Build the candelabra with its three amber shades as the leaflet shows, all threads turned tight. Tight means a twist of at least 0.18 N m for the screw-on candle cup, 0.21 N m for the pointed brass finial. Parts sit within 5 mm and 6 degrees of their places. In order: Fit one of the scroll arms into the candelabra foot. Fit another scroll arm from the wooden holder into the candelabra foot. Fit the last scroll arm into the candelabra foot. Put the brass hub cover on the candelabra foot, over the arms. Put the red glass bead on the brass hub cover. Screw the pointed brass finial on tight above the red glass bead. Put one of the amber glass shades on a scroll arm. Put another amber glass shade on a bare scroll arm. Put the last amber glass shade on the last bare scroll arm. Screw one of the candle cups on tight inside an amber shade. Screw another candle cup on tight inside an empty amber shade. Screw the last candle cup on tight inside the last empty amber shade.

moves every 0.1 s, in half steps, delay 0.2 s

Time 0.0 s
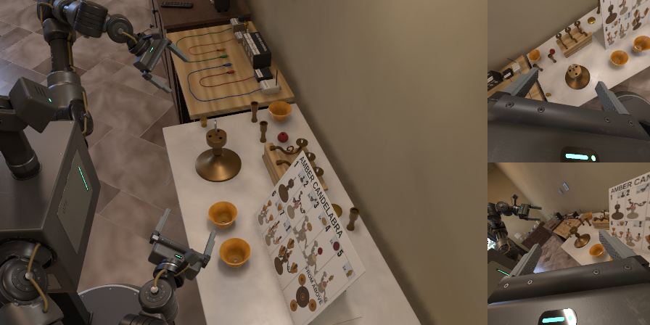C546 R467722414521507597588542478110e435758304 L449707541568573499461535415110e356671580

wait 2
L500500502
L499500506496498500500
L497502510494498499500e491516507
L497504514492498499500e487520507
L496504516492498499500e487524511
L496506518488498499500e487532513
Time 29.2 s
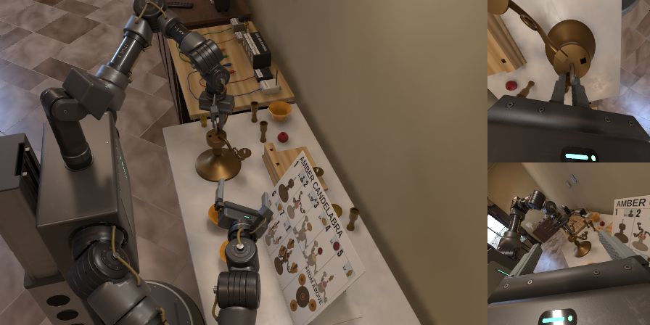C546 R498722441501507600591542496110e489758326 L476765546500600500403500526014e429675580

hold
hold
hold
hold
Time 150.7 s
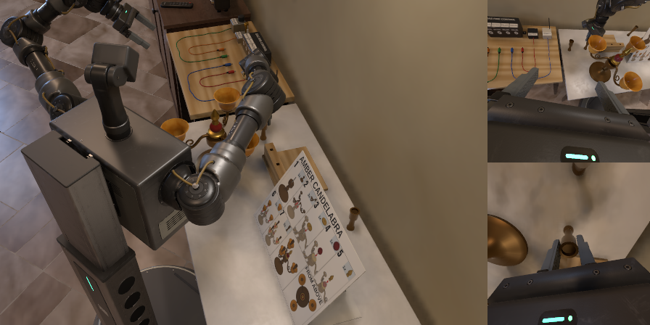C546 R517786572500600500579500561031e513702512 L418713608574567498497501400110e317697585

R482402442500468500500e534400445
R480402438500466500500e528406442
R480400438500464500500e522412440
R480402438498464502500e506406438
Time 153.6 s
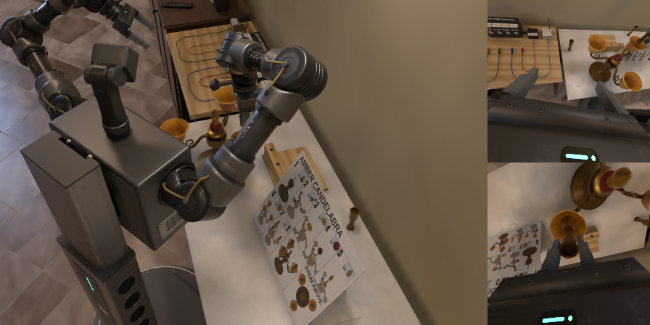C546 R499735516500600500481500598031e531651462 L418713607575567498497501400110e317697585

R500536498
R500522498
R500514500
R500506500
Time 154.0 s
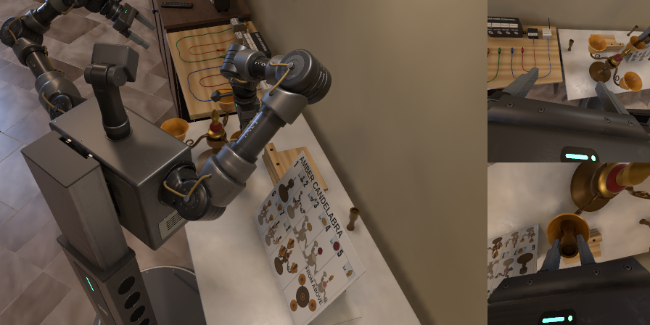C546 R499745516499600501481499598031e534656466 L418713607574567498497501400110e317697585

hold
hold
R500504500
R500508500500508500500
R502508500500544500500
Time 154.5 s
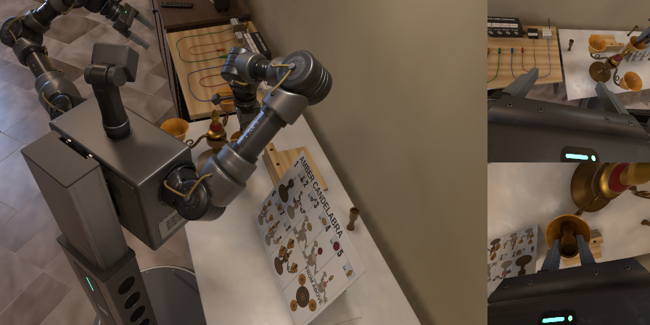C546 R499747516499600501481499598031e534657467 L418713607574567498497501400110e317697585

R502504500500584500500
R500502500500608500500
R500502500498614500500e499504506
R500502500498614500500
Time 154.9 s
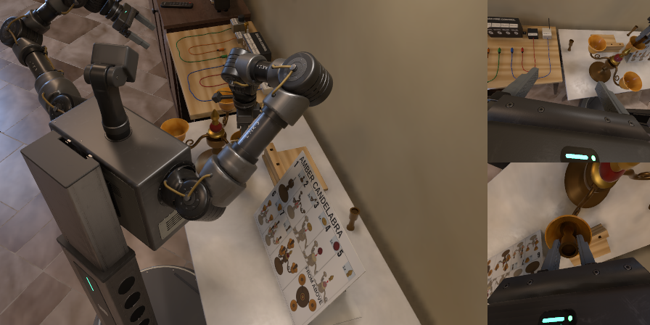C546 R499748516500600501509499600031e535658467 L418713607575567498497501400110e317697585

R500502500500616500500
R500502500500614500500
R500502500500614502500e502504504
R500502500500616502500
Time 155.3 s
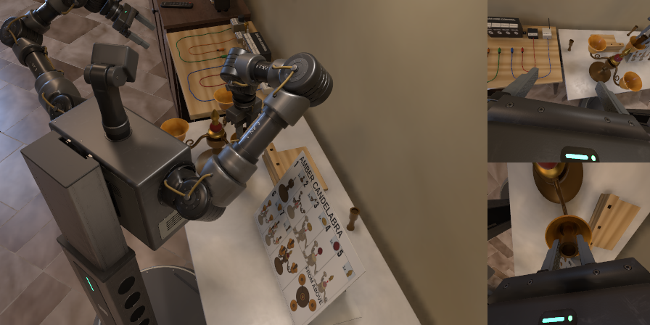C546 R499748516501600501578499563031e536660468 L418713607575567498497501400110e317697585

R500502500500614500500
R500502502500614500500
R500502502500614502500
R500502502500616502500e502506502
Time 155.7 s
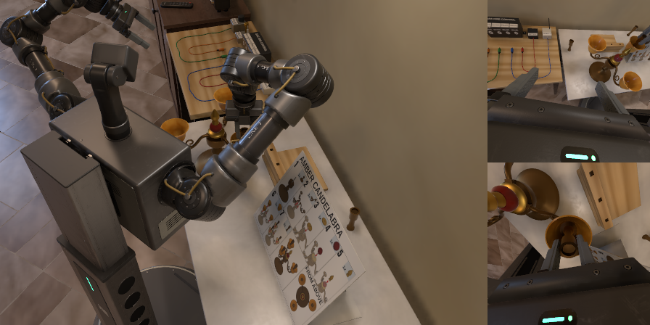C546 R499748516501600500599499488031e536661469 L418713607574567498497501400110e317697585

R498502502500614502500
R498500502500614500500
R500500502500614500500
R500502502500614500500e506508501
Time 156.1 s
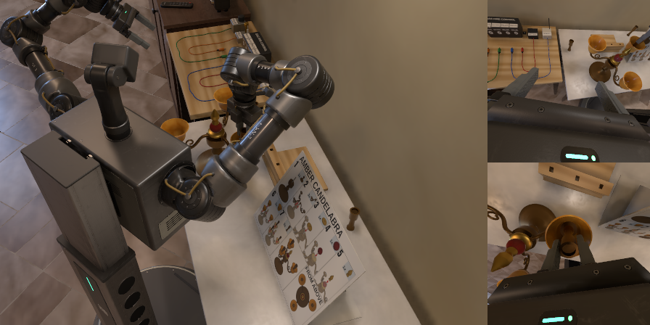C546 R499748516500600499568499427031e537662470 L418713607574567498497501400110e317697585

R500502502502614500500e498494496
R500502502502614500500e493486493
R500502502500614500500
R500502502500614500500
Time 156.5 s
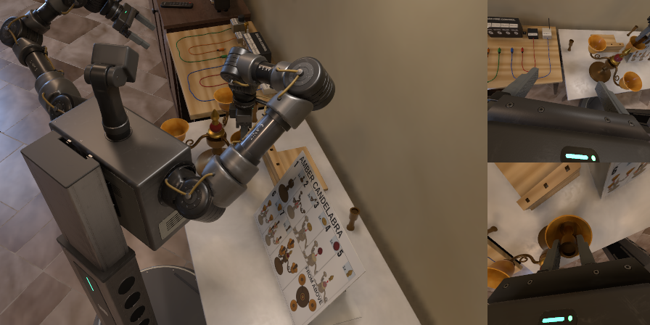C546 R499748516500600499495499400031e538663470 L418713607574567498497501400110e317697585

R500502502500614500500e504506500
R500502502500614500500
R500502502500616500500
R500502502500616500500e506508503
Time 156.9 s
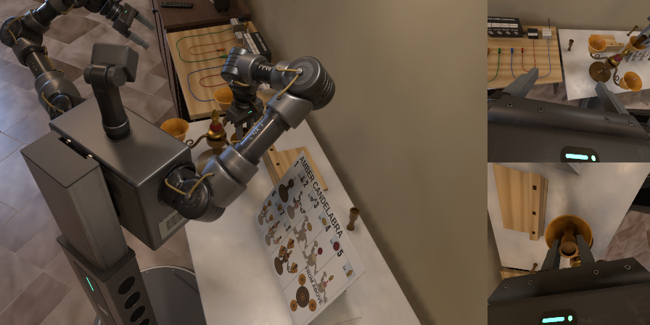C546 R499748516499600499419499441031e538663469 L418713607574567498497501400110e317697585

R500502502500608500500
R500502502500570500500
hold
hold
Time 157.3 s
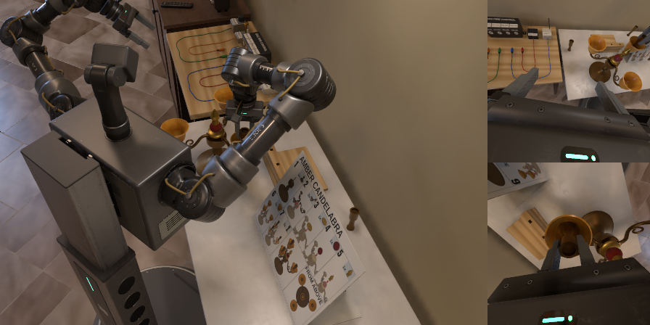C546 R499748516499600500401499516031e539664470 L418713607574567498497501400110e317697585

hold
R500502502500488500510
R500502502500472500507
R500502502500436500500
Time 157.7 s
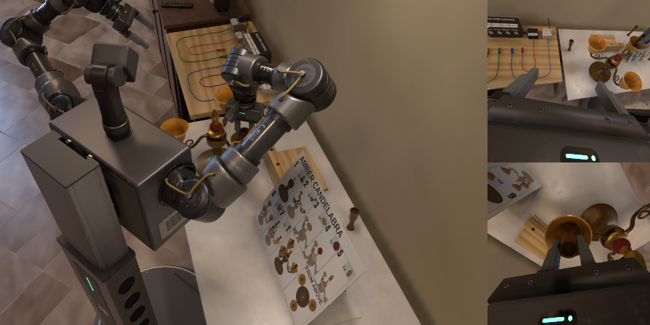C546 R499748516499600500404499528031e539664470 L418713607574567498497501400110e317697585

R500502502502404500500e494492497
R502500500502388500500
R502498498500384500500
R500498498500384500500
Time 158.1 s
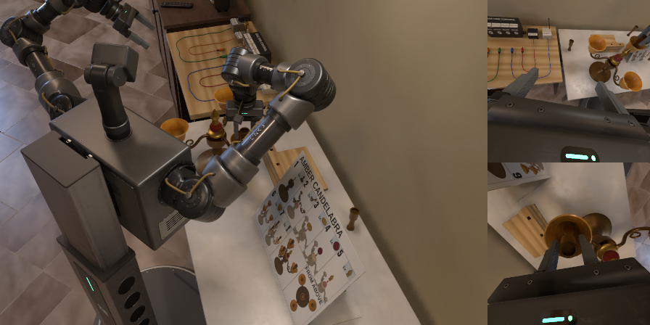C546 R499749517499600500401499489038e538664470 L418713608574567498497501400110e317697585

R500500500500384500500e492488499
R500500500500386500500
R500500500500386500500
R500500498502384500500
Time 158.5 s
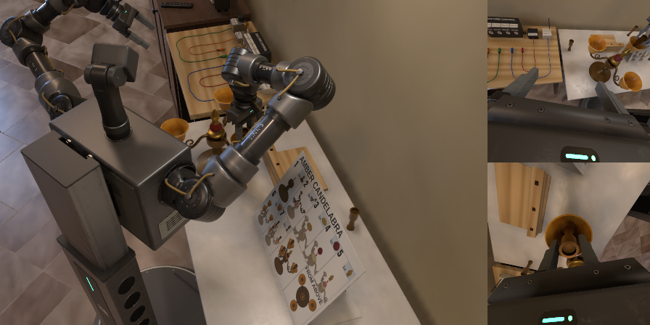C546 R499749517499600500439499420038e538662469 L418713607574567498497501400110e317697585

R500500498502384500500e492490495
R500500500500384500500
R500500500500384498500
R500500500500384500500e494492497
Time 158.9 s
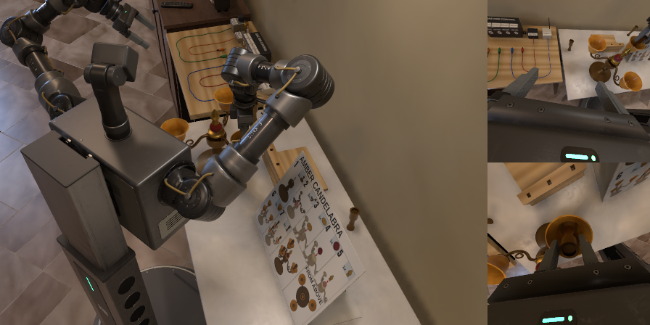C546 R499749516499600500515500401038e537661469 L418713607574567498497501400110e317697585

R500500500500386500500
R500500500502386500500
R500500500502386500500e494490495
R500498498500384500500
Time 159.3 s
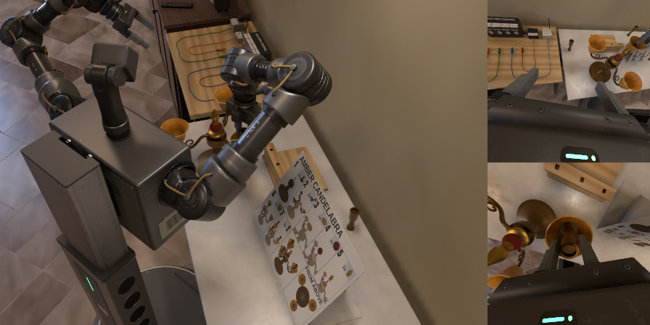C546 R499749516500600499576499435038e535659469 L418713607575567498497501400110e317697585

R500498498500384500500
R500500500500384500500
R502500500500384500500e494492495
R500500500500386500500
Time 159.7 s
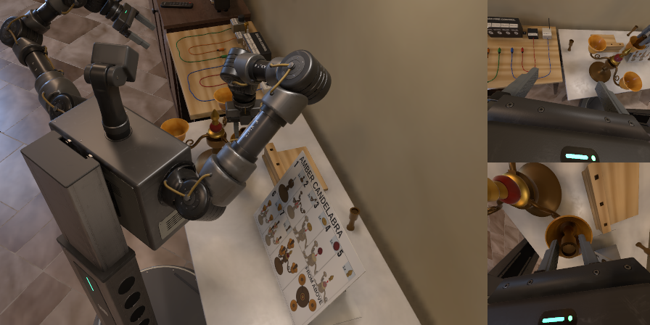C546 R499748516500600500598500520038e534657468 L418713607575567498497501400110e317697585

R500500500500386500500
R498500500500386500500e494492495
R500500500500386500500
R500500498500384500500
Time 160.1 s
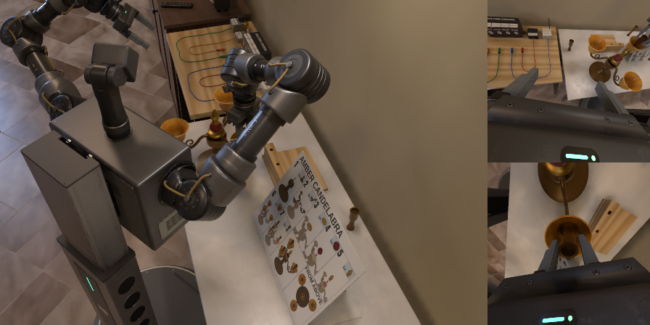C546 R499748516500600500553500585038e533656468 L418713607574567498497501400110e317697585

R500500500500384500500e496492496
R500500500500384500500
R500500500500388500462
R500500500500414500500
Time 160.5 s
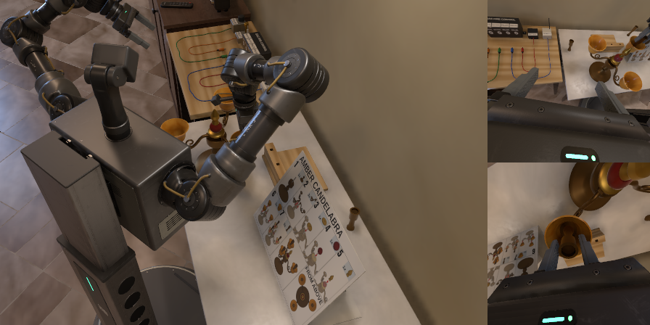C546 R499749516500600500486500599038e532655467 L418713607575567498497501400110e317697585

R500500500500452500500
R500500500500518500500e498496498
R500500500500576500500
R500500500500610500500
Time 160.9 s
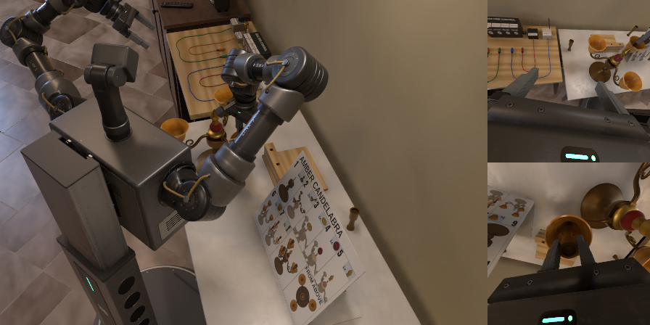C546 R499749516500600500426500567031e531654467 L418713607574567498497501400110e317697585

R500500500500618500500
R500500500500616500500e504504500
R500500500500616500500
R500500500500618500500
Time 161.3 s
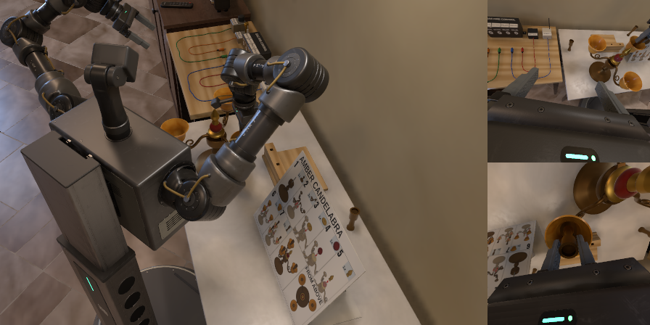C546 R499749516500600500481500598031e532655467 L418713607574567498497501400110e317697585

R500500500500618500500e506506503
R500500500500618500500
R500500500500616500500
R500500500500616500500e506506503
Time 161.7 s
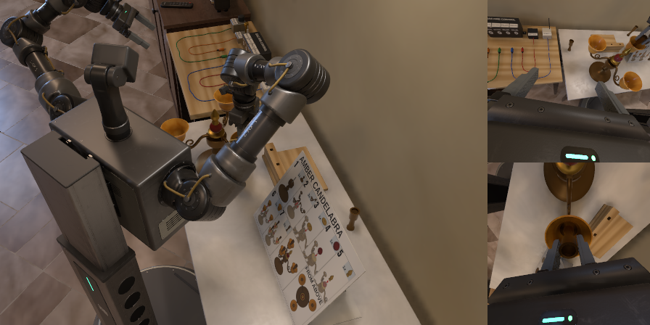C546 R499749516500600500559500581031e533656467 L418713607574567498497501400110e317697585

R500500500500618500500
R500500500500618500500
R500500500500618500500e504506500
R500500500500616500500
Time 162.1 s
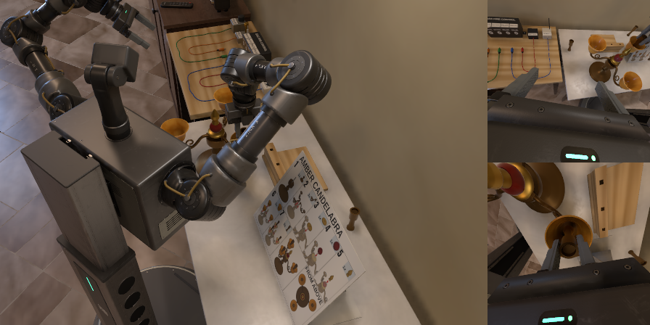C546 R499749516500600500599500513031e534658468 L418713607574567498497501400110e317697585

R500500500500616500500
R500500500500618500500e506506503
R500500500500618500500
R500500500500616500500
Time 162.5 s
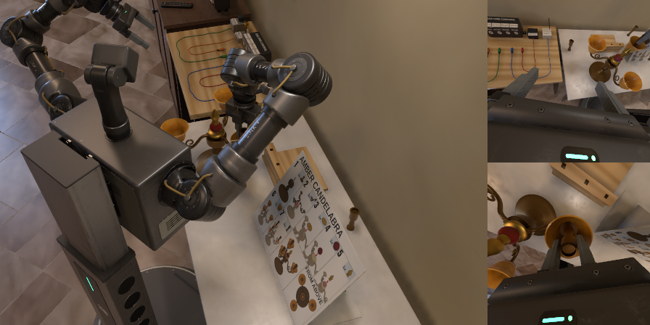C546 R499749516500600500578500437031e535660469 L418713607575567498497501400110e317697585

R500500500500618500500e506508503
R500500500500618500500
R500500500500618500500
R500500500500616500500e504506500
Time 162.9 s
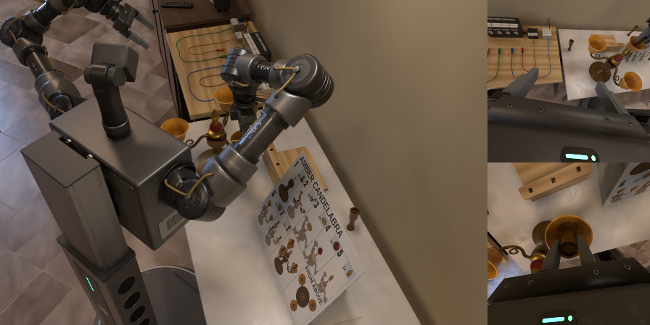C546 R499749516500600500506500400031e536661469 L418713607574567498497501400110e317697585

R500500500500616500500
R500500500500618500500
R500500500500616500500e506506501
R500500500500618500500
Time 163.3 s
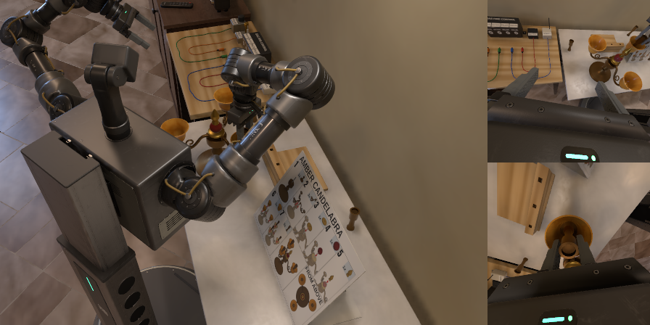C546 R499749516500600500439500421031e537662469 L418713607574567498497501400110e317697585

R500500500500610500500
R500500500500572500500
hold
hold
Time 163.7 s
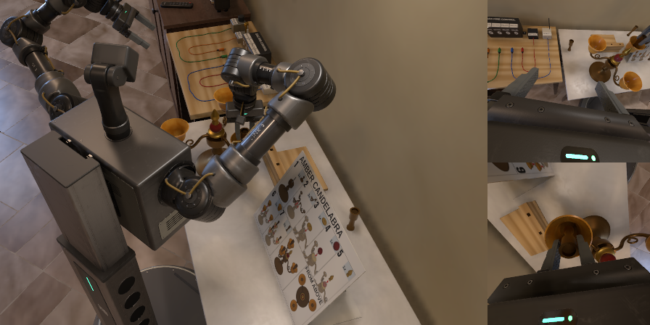C546 R499749516500600500400500490031e539664470 L418713607574567498497501400110e317697585

R500500500500500500500
hold
R500500500500494500510
R500500500500482500507
R500500500500456500500e496492498
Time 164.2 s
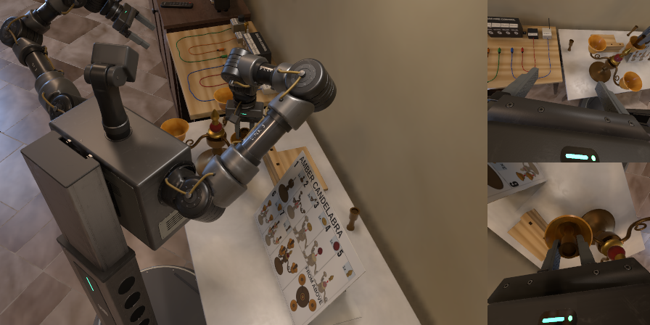C546 R499749516500600500401500512031e539665470 L418713607574567498497501400110e317697585

R500500500500422500500
R500498500500396500500
R500500500500388500500e494492497
R500500500500386500500
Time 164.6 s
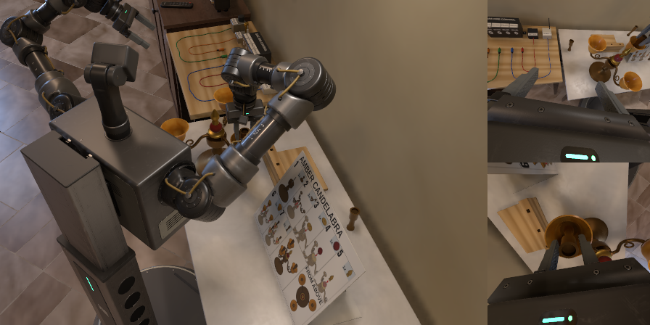C546 R499749516499600500404499473038e538664470 L418713607574567498497501400110e317697585

R500500500500386500500
R500500500500386500500e494492497
R500500498500386500500
R500500498500384500500
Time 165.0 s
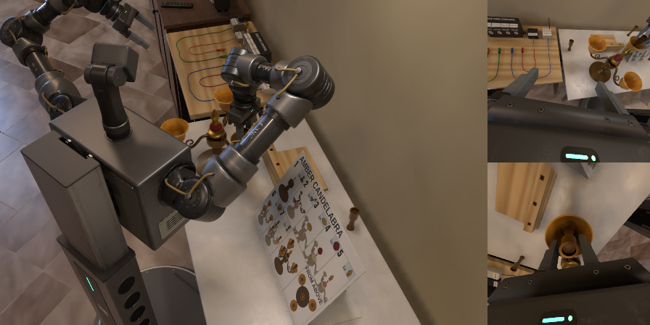C546 R499749516500600499452499412038e537662470 L418713607575567498497501400110e317697585

R500500500500386500500e494490497
R500500500502386500500
R500500500502384500500
R500500498500384500500
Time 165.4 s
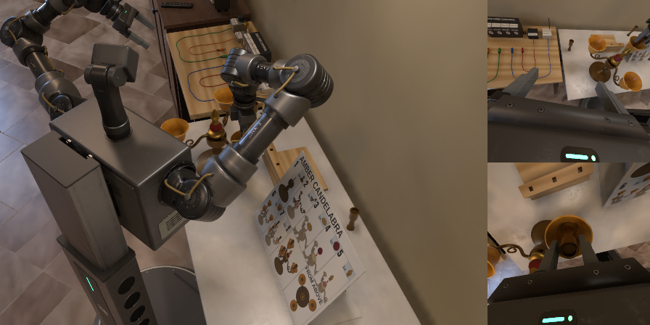C546 R499749516500600499529499404038e536661469 L418713607574567498497501400110e317697585

R500500500500386500500e492488497
R500500500500386500500
R500500500500386500500
R500500498500386500500
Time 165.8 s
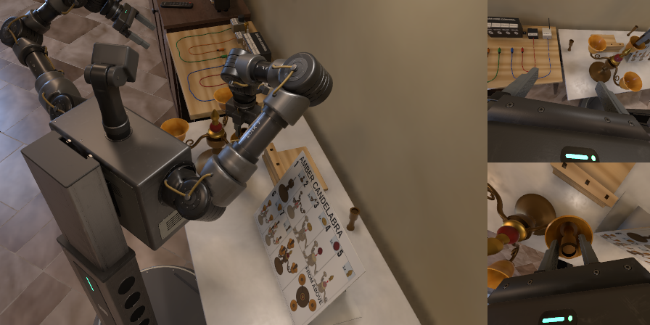C546 R499749516500600500589500455038e535659469 L418713607574567498497501400110e317697585

R500498500502386500500e494492495
R500500500502386500500
R500500500500386500500
R500500500500384500500e494492497
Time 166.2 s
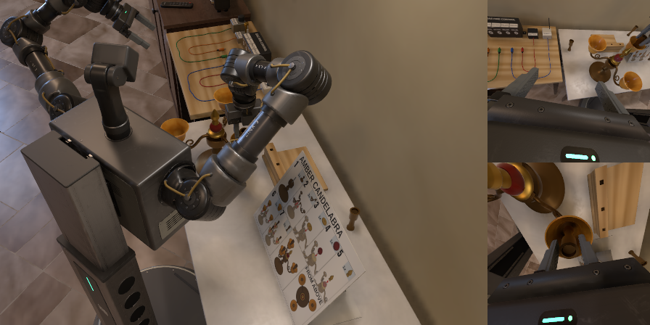C546 R499749516500600500597500523038e534658468 L418713607574567498497501400110e317697585

R500500500500386500500
R500500500500386500500
R500500498500386500500e494494495
R500500500500386500500
